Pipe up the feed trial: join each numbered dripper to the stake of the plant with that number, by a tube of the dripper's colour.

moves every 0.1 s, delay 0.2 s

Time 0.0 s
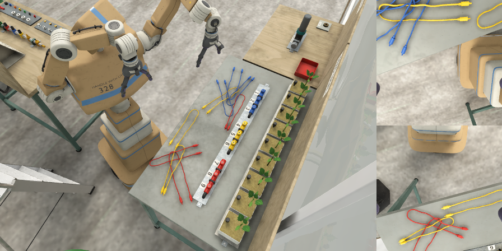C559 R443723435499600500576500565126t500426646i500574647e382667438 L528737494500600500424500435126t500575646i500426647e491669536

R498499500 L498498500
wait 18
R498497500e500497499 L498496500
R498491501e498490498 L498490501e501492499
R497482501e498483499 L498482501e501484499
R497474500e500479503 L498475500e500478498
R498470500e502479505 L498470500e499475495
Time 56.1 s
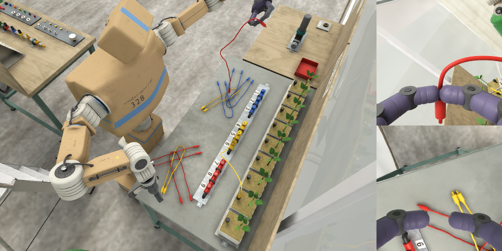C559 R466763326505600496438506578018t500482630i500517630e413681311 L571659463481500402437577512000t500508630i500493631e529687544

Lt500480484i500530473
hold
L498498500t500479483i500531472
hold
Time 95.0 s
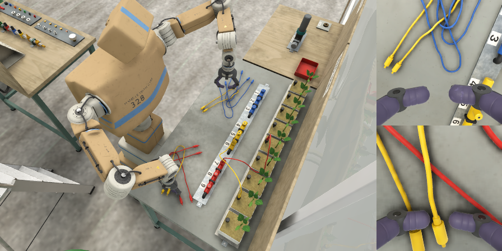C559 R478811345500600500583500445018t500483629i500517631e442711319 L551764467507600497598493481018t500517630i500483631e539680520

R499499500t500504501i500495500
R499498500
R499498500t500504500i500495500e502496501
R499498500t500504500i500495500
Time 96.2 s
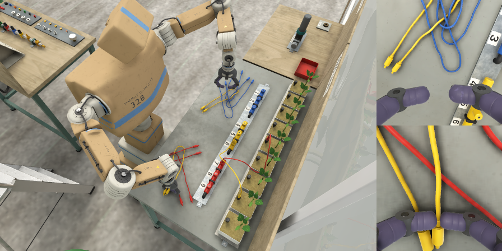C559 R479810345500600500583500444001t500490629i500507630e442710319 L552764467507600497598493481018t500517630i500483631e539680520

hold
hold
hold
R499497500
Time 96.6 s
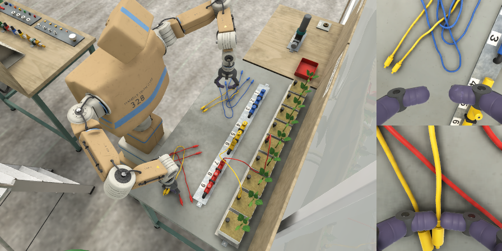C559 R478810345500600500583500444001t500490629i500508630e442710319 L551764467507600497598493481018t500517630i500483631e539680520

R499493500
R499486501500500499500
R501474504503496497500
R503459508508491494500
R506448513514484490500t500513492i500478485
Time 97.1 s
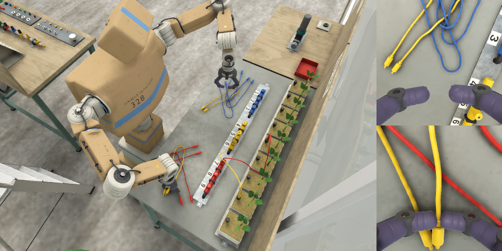C559 R478808345500600500583500445001t500490629i500508630e441708319 L552764467507600497598493481018t500517630i500483631e539680520

R509446517518478485500t500516489i500475481
R512447521520473480500t500518487i500472477e458487483
R513450524521471475500t500521484i500469472e457494485
R515451526521471471500t500523482i500467468 L499498500
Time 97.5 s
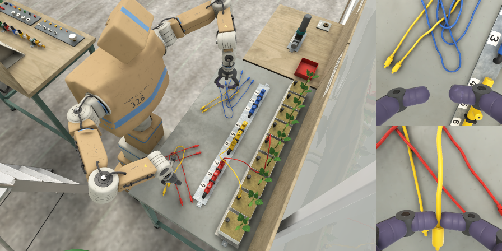C559 R482789350512598518592496462000t500491629i500507630e430700313 L551764467506600496598493481018t500517630i500483631e539680520

R515451526520473469500t500524479i500465464
R515450527517476468500t500524479
R514448526514480469500i500464464
R514444526512483470500
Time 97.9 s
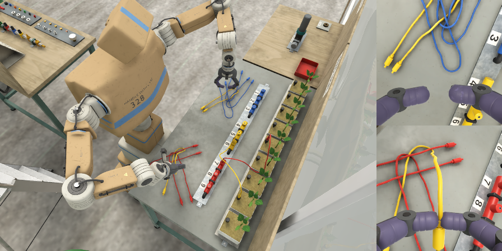C559 R488769361532579552594465495000t500492628i500508629e414699308 L551764467507600497598493481018t500517630i500483631e539680520

R513443524510486472500e493500499
R512441523508489475500
R511440521506492479500
R511436520504494482500
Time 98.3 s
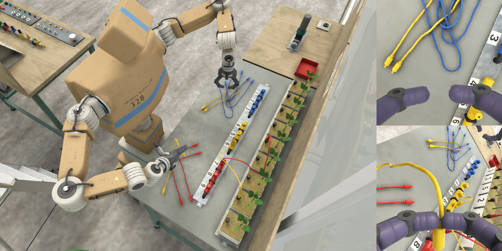C559 R494746372544552573571430507000t500492628i500508629e408701307 L551764466507600497598493481018t500517630i500483631e539680520

R509435517503495485500
R507435514503496488500e508483503
R505434511503497490500
R503434509502498492500
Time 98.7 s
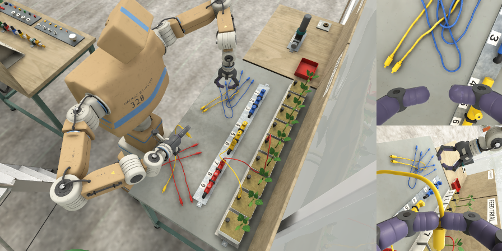C559 R499721379548536580550414509000t500492628i500508629e409697307 L551764467507600497598493481018t500517630i500483631e539680520

R502432508501499494500
R502434506501499495500
R502433505501499496500e511473509
R501436503501500497500e509471511
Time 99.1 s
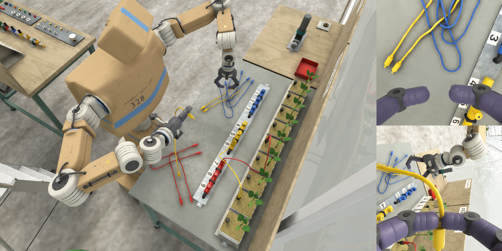C559 R501694383549529582539408508000t500492628i500508629e411689309 L551764466507600497598493481018t500517630i500483631e539680520

R499437503501500498500
R499449502
R499464501
R499481500
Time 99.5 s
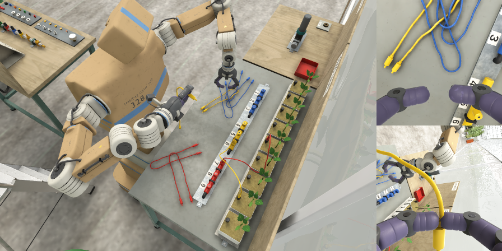C559 R502671384550526583536407508000t500492628i500508629e415677313 L551764467507600497598493481018t500517630i500483631e539681520

R499492500
hold
Rt500522482i500466469
Rt500519486i500469475
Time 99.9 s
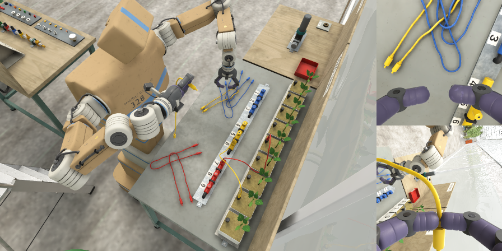C559 R502658385550526583535407507000t500492628i500508629e417672316 L551764467507600497598493481018t500517630i500483631e539681520

Rt500516489i500473480
Rt500513491i500477484
Rt500512492i500479486
hold
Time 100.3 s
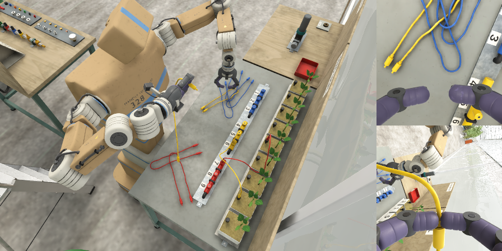C559 R502658385550525583535407507000t500491629i500508630e417672316 L551764467507600497598493481018t500517630i500483631e539681520

hold
hold
hold
hold
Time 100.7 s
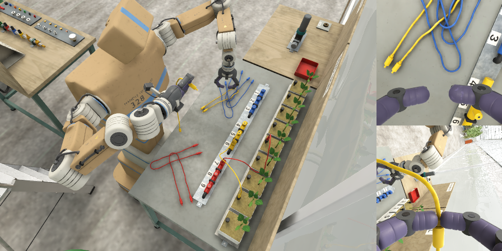C559 R502658385550525583535407507000t500491629i500508630e417672316 L551764467507600497598493481018t500517630i500483631e539681520

hold
hold
hold
hold
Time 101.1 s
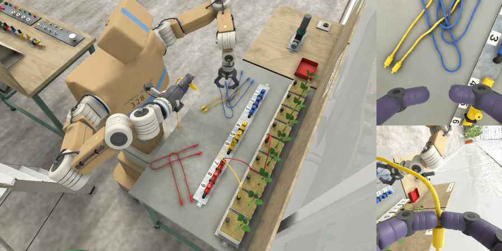C559 R502658385550525583535407507000t500491629i500508630e417672316 L551764467507600497598493481018t500517630i500483631e539681520

hold
hold
hold
hold
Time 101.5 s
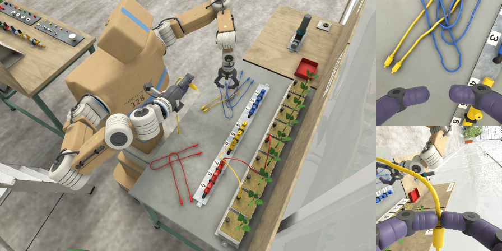C559 R502658385550525583535407507000t500491629i500508630e417672316 L551764467507600497598493481018t500517630i500483631e539681520

hold
hold
hold
hold
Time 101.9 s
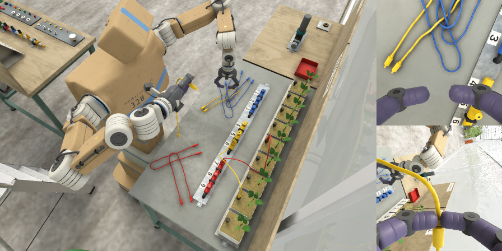C559 R502658385550525583535407507000t500491629i500508630e417672316 L551764467507600497598493481018t500517630i500483631e539681520

hold
hold
hold
hold
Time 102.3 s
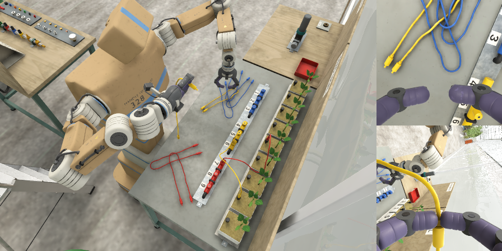C559 R502658385550525583535407507000t500491629i500508630e417672316 L551764467507600497598493481018t500517630i500483631e539681520

hold
hold
hold
hold
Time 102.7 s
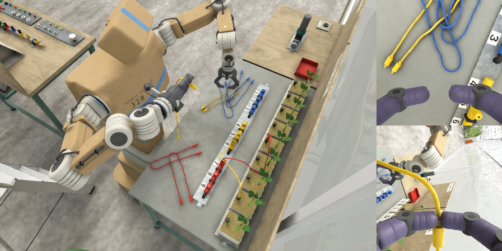C559 R502658385550525583535407507000t500491629i500508630e417672316 L551764467507600497598493481018t500517630i500483631e539681520

hold
hold
hold
hold
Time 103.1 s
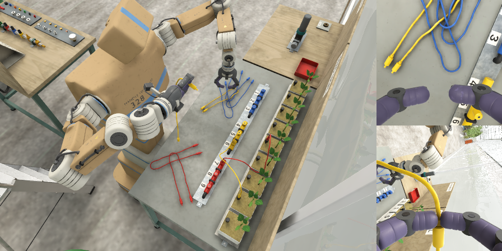C559 R502658385550525583535407507000t500491629i500508630e417672316 L551764467507600497598493481018t500517630i500483631e539681520

hold
hold
hold
hold
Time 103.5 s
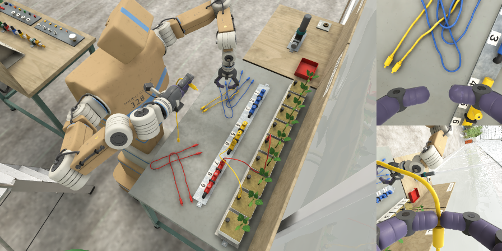C559 R502658385550525583535407507000t500491629i500508630e417672316 L551764467507600497598493481018t500517630i500483631e539681520

hold
hold
hold
hold
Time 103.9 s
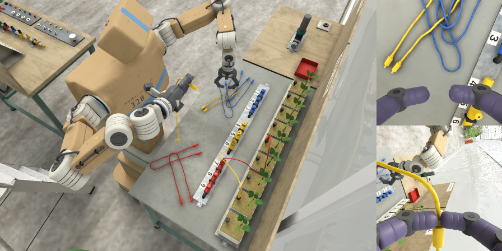C559 R502658385550525583535407507000t500491629i500508630e417672316 L551764467507600497598493481018t500517630i500483631e539681520

hold
hold
B500504500
B500513500
B500526500
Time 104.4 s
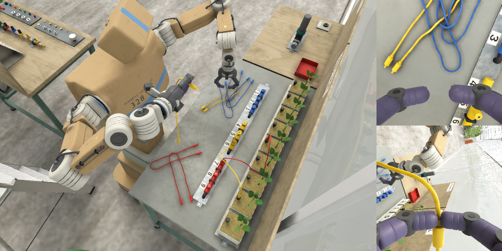C559 R502658385550525583535407507000t500491629i500508630e417672316 L551764467507600497598493481018t500517630i500483631e539681520

B500539501
B499550501
B499559501
B499565501
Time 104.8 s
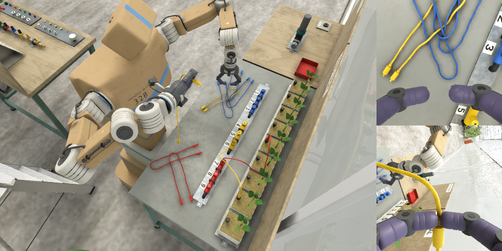C559 R507658392550525583535407507000t500491629i500508630e422672324 L556764474507600497598493481018t500517630i500483631e544681528

B500567502
B500565502
B500560501
B499552501
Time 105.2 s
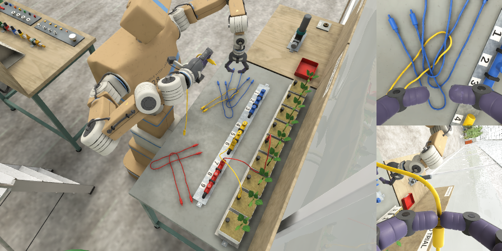C559 R520658415550525583535407507000t500491629i500508630e435672346 L569764497507600497598493482018t500517630i500483631e556681550

B499542501
B500531501
B500518500
hold
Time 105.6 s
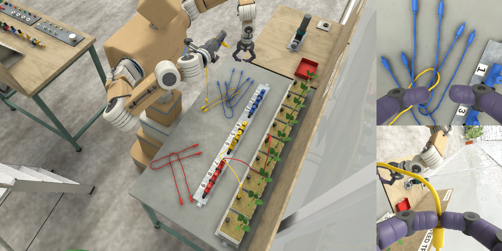C559 R532658435549526583535407508000t500491629i500508630e446673364 L580764517506600496598493482018t500517630i500483631e567680569

hold
hold
hold
hold
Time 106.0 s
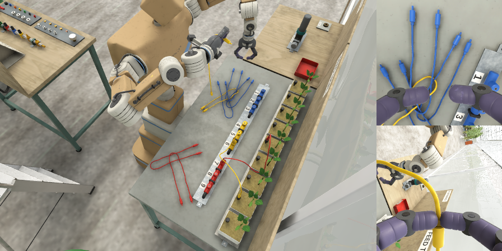C559 R534658438549525583535407508000t500491629i500508630e448673368 L582764521506600497598493482018t500517630i500483631e569680573

hold
hold
hold
hold
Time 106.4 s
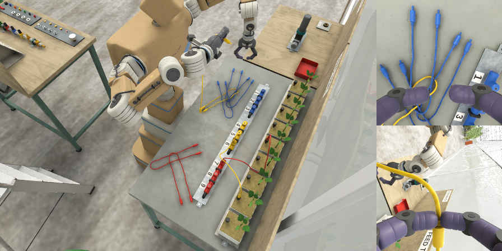C559 R534658438549525583535407508000t500491629i500508630e449672368 L582764520507600497598493482018t500517630i500483631e569681573

R498503494501502501500
R497508485503504502500
R495516469506508503500
R493524455510512505500
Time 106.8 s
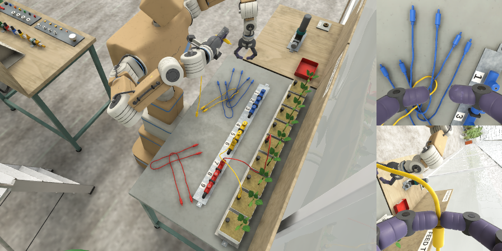C559 R534659437550525583536407507000t500491629i500508630e448673368 L582764520507600497598493482018t500517630i500483631e569681573

R492531446513514506500
R492535443514515506500
R493537444515514505500
R494540445516513504500
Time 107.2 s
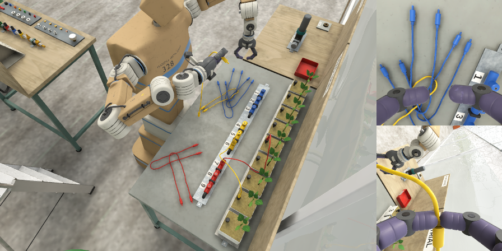C559 R532668420561518577541410489000t500491629i500508630e437684362 L582764520507600497598493482018t500517630i500483631e569681573

R496544449516511503500e470528500
R498550455515509503500e476523501
R503555474511506502500
R509561493507505502500
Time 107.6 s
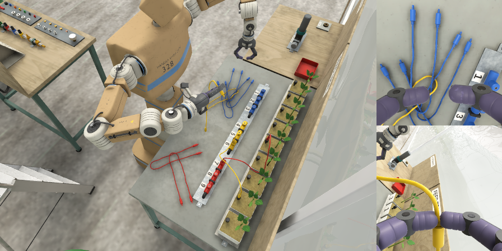C559 R531685397573506568542418462000t500491629i500508630e422698360 L582764520507600497598493482018t500517630i500483631e569681573

R519559514505504503500
R527552529504504505500
R535546539505505508500t500514490i500477483
R538539542507507509500t500517488i500474479
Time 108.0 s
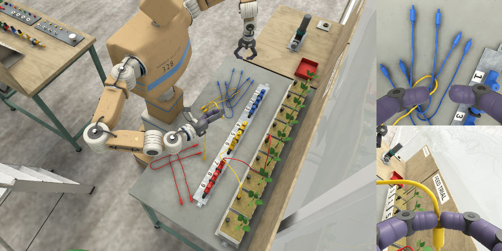C559 R534708392578501562541425449000t500491629i500508630e420706360 L582764520507600497598493482018t500517630i500483631e569681573

R538538543509509511500t500519485i500471475e544518502
R536540542511511513500t500521483i500468471e545518505
R533544538513513513500t500523480i500466466
R530551535516515514500t500525478i500464462
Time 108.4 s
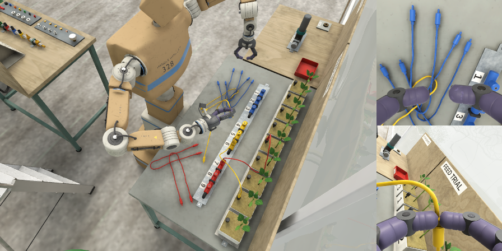C559 R548725405582504557545434440000t500491629i500507630e435714360 L582764520507600497598493482018t500517630i500483631e569681573

R526555530519517513500
R523556527521519511500
R522559525522520508500i500465464e530555537
R523558523522519505500t500523481i500466467e528555546
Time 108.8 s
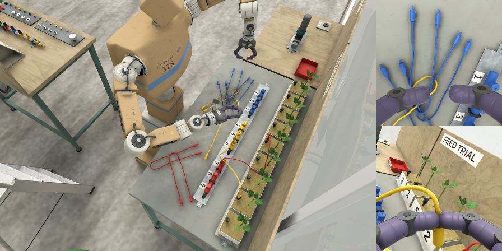C559 R561745420590511542543457421000t500492629i500507630e451727365 L582764520507600497598493482018t500517630i500483631e569681573

R526556520520516501500t500521482i500468470e525554555
R528549517517513497500t500519485i500470474e523547560
R522533511510509495500t500518486i500471476e519531549
R515518506505505495500t500517488i500474479
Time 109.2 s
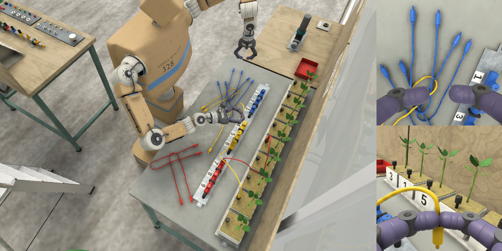C559 R573772430598510520521491403000t500492630i500507631e461750383 L582764520507600497598493482018t500517630i500483631e569681573

R508507502t500515489i500476482
Rt500514490i500478484
hold
Rt500515489i500477482
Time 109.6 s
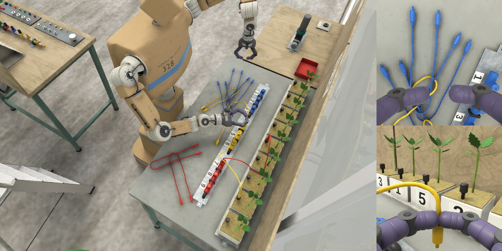C559 R580782433599502512512500401000t500492630i500507631e467759398 L582764521507600497598493482018t500517630i500483631e569681573

R499498500i500476482
R499499500t500516488i500475481
R497504500i500475480
R495509500t500517487i500474479
R495510500
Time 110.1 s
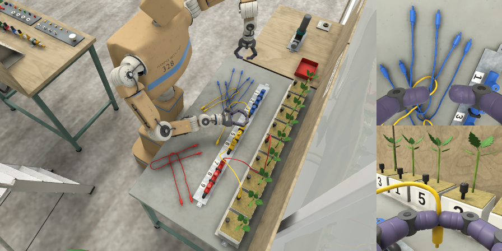C559 R580782433599502512512500401000t500492630i500507631e467759398 L582764521507600497598493482018t500517630i500483631e569681573

R497509500i500473478
R498507500
R500504500t500518486i500472477
R501502500t500519485i500472475
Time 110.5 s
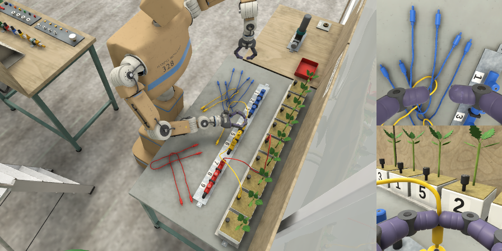C559 R579787433599502512512500401000t500492630i500507631e466760400 L582764520507600497598493482018t500517630i500483631e569681573

R501502500
R499502500t500519484i500471474
R498503500
R497505500t500520484i500470473
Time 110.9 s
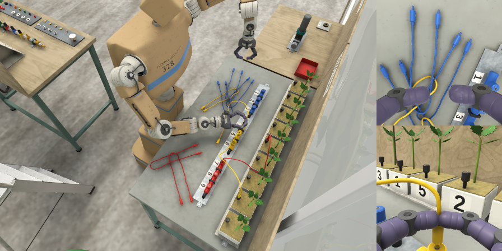C559 R580789433599502512512500401000t500492630i500507631e466761402 L582764520507600497598493482018t500517630i500483631e569681573

R496508500t500520483i500469472
R496512500
R495515500t500521482i500468470
R495515500
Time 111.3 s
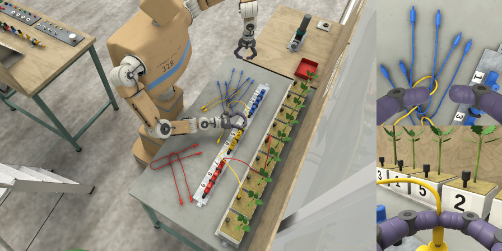C559 R580789433599501512512500401000t500492630i500507631e466762403 L582764521507600497598493482018t500517630i500483631e569681573

Rt500522481i500467469
R497506499t500521482i500468470
R498501499t500519484i500470474
R499498499t500518486i500472477
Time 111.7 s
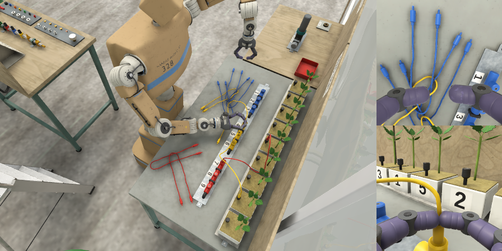C559 R579791433599501512512500401000t500492630i500507631e466762404 L582764521507600497598493482018t500517630i500483631e569681573

R499496499
Rt500519485i500471475
R499495500
Rt500520484i500470474
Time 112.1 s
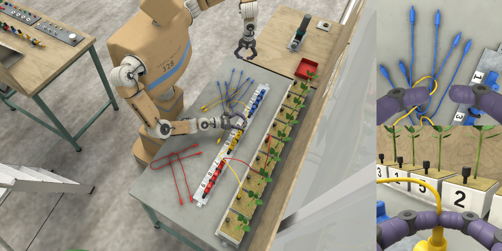C559 R580791433599503512512500401000t500492630i500507631e466762403 L582764520506600497598493482018t500517630i500483631e569681573

hold
R499496500t500520483i500469472
R498499500
R498502500t500521483i500468471e504499502
R497503500
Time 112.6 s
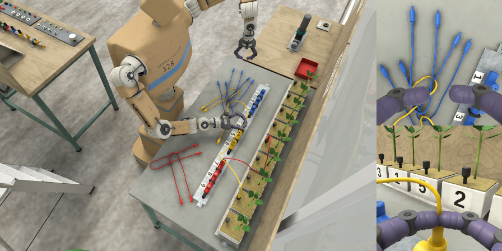C559 R580791433599503512512500401000t500492630i500507631e466762403 L582764520507600497598493482018t500517630i500483631e569681573

Rt500522481i500468469
R498500500
R499498500i500467467
R499497499t500523480i500466467
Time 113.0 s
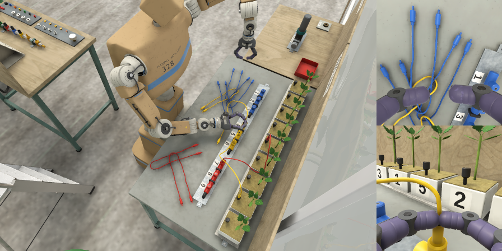C559 R580791433599502512512500401000t500492630i500507631e467762403 L582764521507600496598493482018t500517630i500483631e569681573

hold
Rt500524479i500465465
hold
Rt500524478i500465464
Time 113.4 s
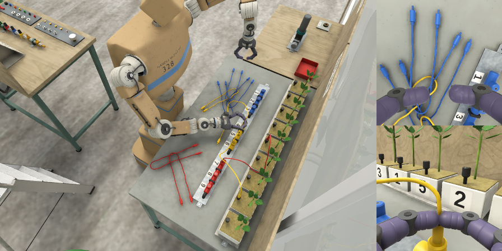C559 R580791433599503512512500401000t500492630i500507631e467762402 L582764520507600497598493482018t500517630i500483631e569681573

R499498500t500518484i500471474
R499499500t500504494i500490490
R498499500t500492499i500507498
R497499500t500490500i500511499
R490498499500500501500t500490501i500513501
R482498497500499502500t500495501i500508501
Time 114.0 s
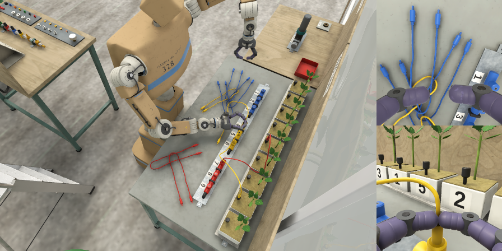C559 R580791433599502512512500401000t500490629i500507630e467762403 L582764520507600497598493482018t500517630i500483631e569681573

R469494492499497506500t500499500i500502500
R455490486498494510500t500501500i500499500e469479449
R447484479497488514500e463461435
R447478475496483517500t500501500e463444434
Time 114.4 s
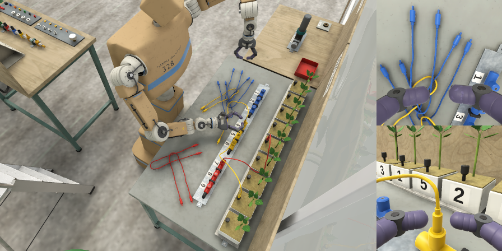C559 R573790432599506514514500401020t500481630i500518630e461761396 L582764521506600497598493482018t500517630i500483631e569681573

R453465473494481520500e468428438
R463454476491480521500e479419451
R475450479485475522500
R485455483478471524500
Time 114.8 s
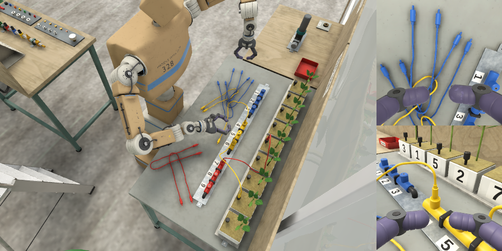C559 R553782423590529531533499406018t500482630i500517630e447740370 L582764520507600497598493482018t500517630i500483631e569681573

R493479488471472528500
R498505493464475532500e577439522
R501527497462479534500e592451545
R502537498462482534500e595465566
